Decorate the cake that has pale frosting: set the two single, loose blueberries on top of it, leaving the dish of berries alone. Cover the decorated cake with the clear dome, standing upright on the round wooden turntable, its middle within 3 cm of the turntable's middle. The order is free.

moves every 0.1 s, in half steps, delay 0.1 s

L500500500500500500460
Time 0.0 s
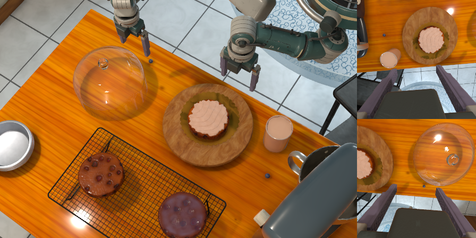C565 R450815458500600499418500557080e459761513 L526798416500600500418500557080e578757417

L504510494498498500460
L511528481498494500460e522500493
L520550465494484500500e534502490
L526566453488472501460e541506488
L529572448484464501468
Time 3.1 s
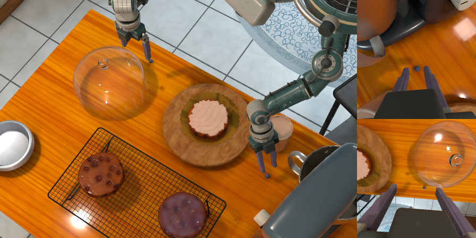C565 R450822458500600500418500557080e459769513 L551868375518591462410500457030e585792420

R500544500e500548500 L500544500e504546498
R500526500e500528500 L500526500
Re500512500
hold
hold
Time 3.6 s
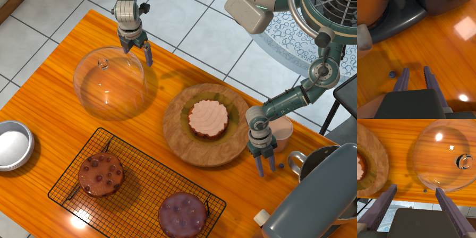C565 R450829458500600500418500557080e459775513 L551875375518591462410500457030e585798420

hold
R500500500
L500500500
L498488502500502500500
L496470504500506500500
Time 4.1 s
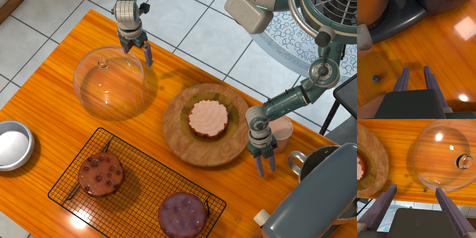C565 R450829458500600500418500557080e459776513 L550875375518591462409500458030e586798420

L494442506498514502500
L492420508498526502500
L490406509498534500500
L488404507498540500500
L490406503498542500500
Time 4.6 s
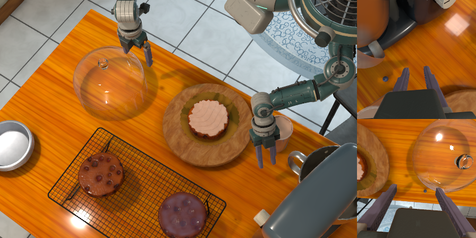C565 R450829458500600500418500557080e459776513 L548856377509590457402499478030e596790415

L496410500498542500500e548452491
L500414500498542500500e548454495
L504416502498544500500e552458499
L512422503500544500500e556460503
L522428505498542500500e563470509
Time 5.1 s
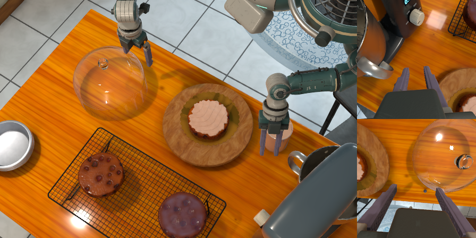C565 R450830458500600500418500557080e459775513 L549836377492589456401498514030e608779415

L535438510498542500500e571474514
L545450516498542500500
L555470521498542500500
L561488527498542502500
L564508531498542500500
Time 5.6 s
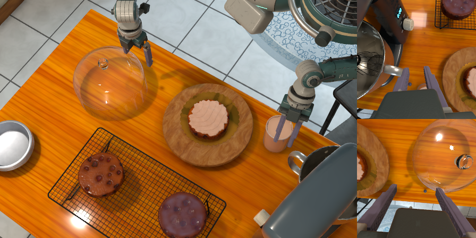C565 R450829458500600499418500557080e459775513 L560825381476588459412498547030e627775421

L562522531500542500500
L558536531500542500500
L556546529498542502500
L550556527498542500500
L545564526498542500500
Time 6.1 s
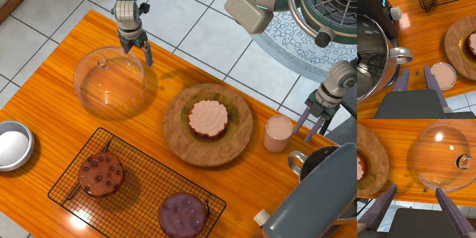C565 R450829458500600500418500557080e459775513 L573834389463587469433498574030e644776434

L535574520498542500500
L529584517498544500500
L517594509498544500500
L506600502498542500500
L494600492496534500500
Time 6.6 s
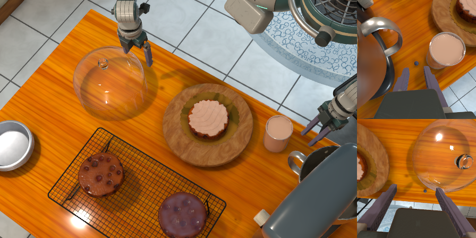C565 R450830458500600500418500557080e459775513 L579852392454587481460499592030e646777437

L485594485496524500500
L481574485498514500500
L481552487
L488528493
hold
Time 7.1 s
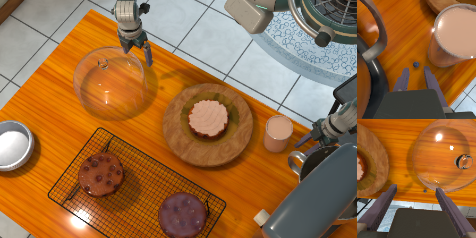C565 R450829458500600500418500557080e459775513 L575871389451586487474500597030e636785428

hold
hold
L494512498
L488526497e479508487
L480540495
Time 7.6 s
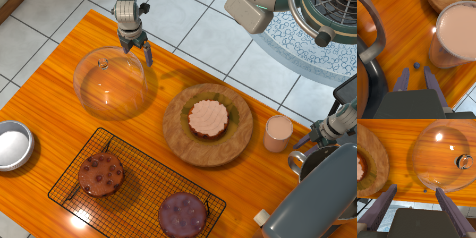C565 R450829458500600500418500557080e459775513 L574873389451586487474500597030e634786427

L478542493
L482538495
L486526497
L494514496
hold
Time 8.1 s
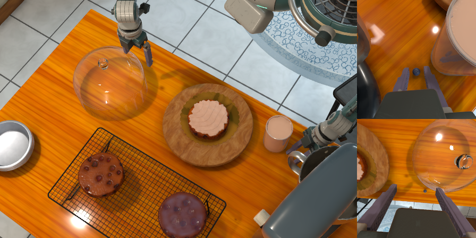C565 R450830458500600500418500557080e459775513 L570881388451586487474500597030e628791424

hold
L500498500500500500497
hold
L500500500500500500496
hold
L500500500500500500497
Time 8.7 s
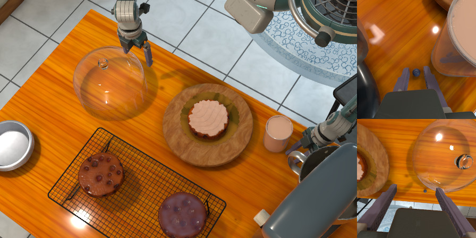C565 R450829458500600500418500557080e459775513 L570881388451586487474500597026e628791424

L500500500
L500500500500500500497
hold
L500500500500500500497
hold
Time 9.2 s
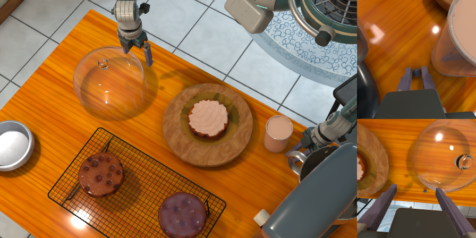C565 R450829458500600500418500557080e459775513 L570881388451586487474500597017e628791424

L500500500500500500497
hold
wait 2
L506486502
L514468505
L524442509
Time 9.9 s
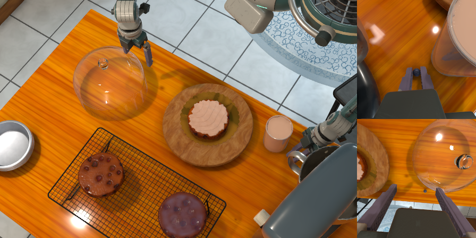C565 R450829458500600500418500557080e459775513 L571879388451586487474500597016e630789425

L529424513500498498500
L531402516502498496500
L527392519502498496500
L505392520504498494500
L477402521504496494500
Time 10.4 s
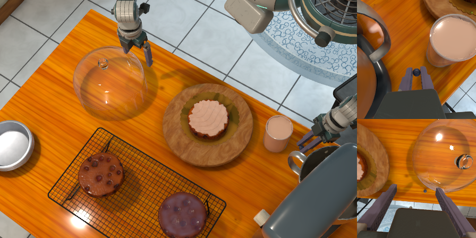C565 R450829458500600500418500557080e459775513 L577861391453587486473500596016e641780431

L435426523504496492500
L407452527504496492500
L387476530504498492500
L384490532504496492500e415504436
L382500534504496494500
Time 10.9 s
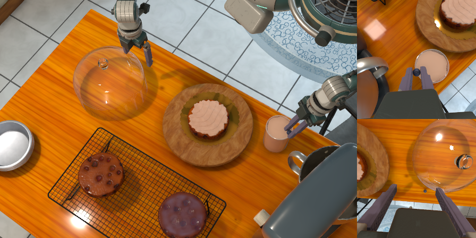C565 R450830458500600500418500557080e459775513 L562845397460591487470500595016e636779427

L384504536504496494500
L384510540504496494500
L386516542502496494500
L388520542
L388526546500498498500e380516496
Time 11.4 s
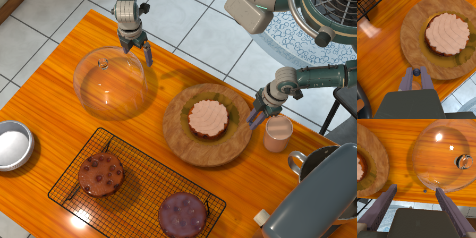C565 R450829458500600500418500557080e459775513 L532847406467593488466500594016e604782414

L392536548e382520508
L400546547e393526518
L430554536
L459556522
L482546509
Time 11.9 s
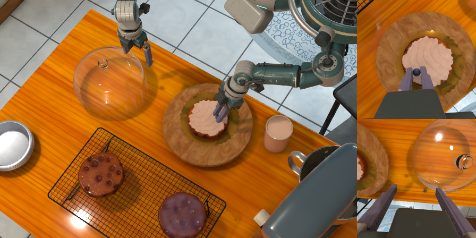C565 R450830458500600500418500557080e459775513 L509857416468594488465500594016e582788418

L494532502500500500514
L500516500
hold
hold
hold
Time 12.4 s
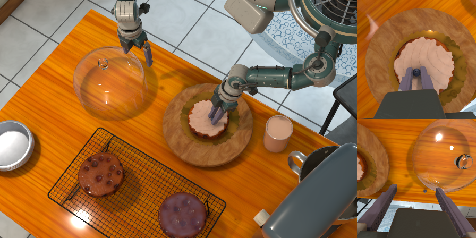C565 R450829458500600500418500557080e459775513 L508862417468594488465500594016e580790419

hold
hold
hold
R503516514500500500460 L504480498
R506536530498500500460 L510458493
R511558556498500502460 L525432481
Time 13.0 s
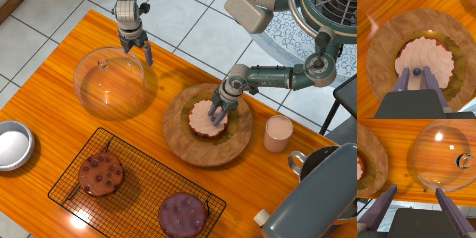C565 R451832461500600499418500557080e459777516 L509859416467594488465500594030e582789418

R514570573496500502500 L542420470
R517580587496500502460 L560414457
R515586587494500502468 L570418452
R514594579494500504500 L577424446e582456492
R512602567 L579426444e580458496
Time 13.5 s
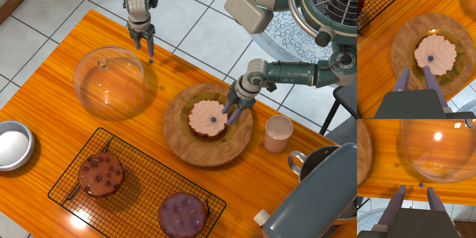C565 R454852479497600495418500557035e458783537 L523840407467594488465500594030e598778414

R509608548496500502500 L579432444
R502608530 L573438450
R499586514498500502500 L556450461
R498562504 L539462472
R498530500 L519480485
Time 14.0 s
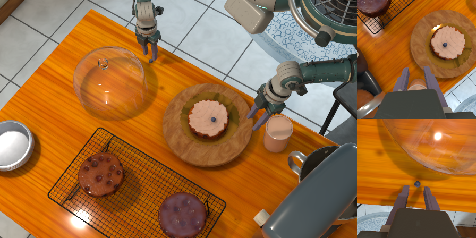C565 R455874486495600493418500557030e459790540 L538826396467594488466500594030e612773415

R498512500
hold
R500500500
hold
R500506500
R496520500
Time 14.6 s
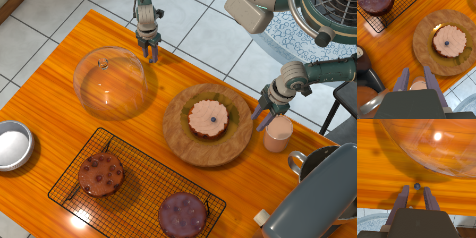C565 R455876486495600493418500557030e459790540 L539825395468594488465500594030e612772415

R496528498
R496528498
R498520498
hold
hold
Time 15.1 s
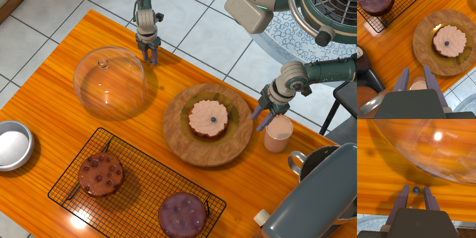C565 R454881486495600493418500557030e460793538 L539825395468594488465500594030e612772415

R500500500
R500500500500500500497
R500500500500500500496
hold
hold
R500500500500500500497
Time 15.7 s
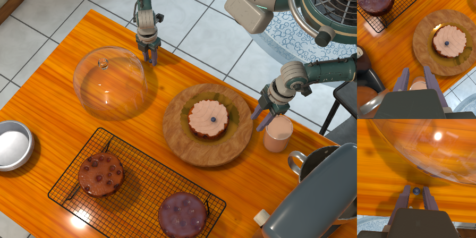C565 R454881486495600493418500557026e460793538 L539825395468594488465500594030e612772415

hold
R500500500500500500497
hold
R500500500500500500497
hold
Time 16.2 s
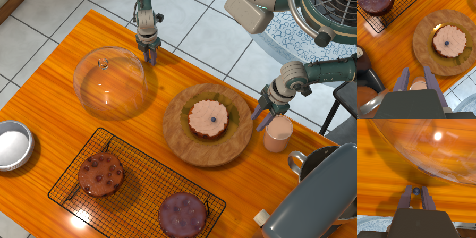C565 R454881486495600493418500557017e460793538 L539825395468594488465500594030e612772415

R500500500500500500497
hold
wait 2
R500500500500500500497
R500500500500500500496
R500500500500500500508
